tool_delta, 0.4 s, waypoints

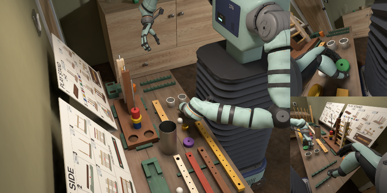R -19 680 1201, 43 82 -39, -68 0 -74, 56, tips 13 5 104, 18 74 105, 3 74 105. L 124 864 891, 32 89 33, 73 0 -69, 41, tips 13 -10 105, 18 -64 106, 3 -62 106. Base. Camera 882, -6 64 77, 100 9 0

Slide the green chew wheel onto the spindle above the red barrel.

R500500500500500500501t500499500i500499500m500500500 L503500493500500500496t500497499i500506500m500501499 B500500500
